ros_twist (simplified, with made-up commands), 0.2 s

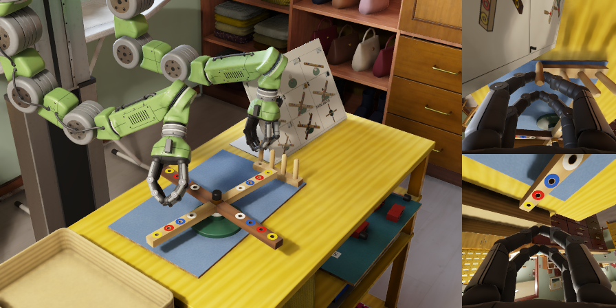R 622 -176 164, 40 -58 -71, 82 57 0, 0, tips 18 -6 146, 18 7 146, -18 6 146, -18 -7 146. L 542 269 82, 2 -20 -98, 100 7 1, 8, tips 18 12 146, 18 -11 146, -18 -3 145, -18 6 145. Base. Camera 1481 -918 987, -56 64 -53, 75 67 1

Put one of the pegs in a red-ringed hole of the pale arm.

right_twist: {linear: {x: 0.000, y: 0.000, z: 0.000}, angular: {x: 0.00, y: 0.00, z: 0.00}}
right_gripper: {position: 0.000}
right_thumb: {thumb_x: 0.000, thumb_y: 0.000, thumb_z: 0.000}
right_index: {index_x: 0.000, index_y: 0.000, index_z: 0.000}
right_middle: {middle_x: 0.000, middle_y: 0.000, middle_z: 0.000}
right_ring: {ring_x: 0.000, ring_y: 0.000, ring_z: 0.000}
left_twist: {linear: {x: 0.001, y: 0.000, z: 0.025}, angular: {x: 0.00, y: 0.00, z: 0.00}}
left_gripper: {position: 0.000}
left_thumb: {thumb_x: 0.000, thumb_y: 0.000, thumb_z: 0.000}
left_index: {index_x: 0.000, index_y: 0.000, index_z: 0.000}
left_middle: {middle_x: 0.000, middle_y: 0.000, middle_z: 0.000}
left_ring: {ring_x: 0.000, ring_y: 0.000, ring_z: 0.000}
cmd_vel: {linear: {x: 0.000, y: 0.000}, angular: {z: 0.00}}
